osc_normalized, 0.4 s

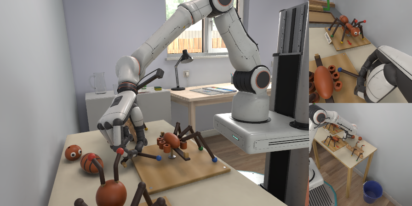R 581 272 737, -25 20 -95, 62 79 0, 0, tips 25 55 154, 26 78 156, 9 64 89, -14 61 80, -32 59 72. Base. Camera 582 763 992, -12 -97 -21, -99 13 -5

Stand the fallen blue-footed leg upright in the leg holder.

[0.003, 0.002, 0.257, 0.000, 0.000, 0.000, 1.00, 0.000, 0.000, 0.000, 0.000, 0.000, 0.000, 0.000, 0.000, 0.000, 0.000, 0.000, 0.000, 0.000, 0.000, 0.000, 0.000, 0.000, 0.000]
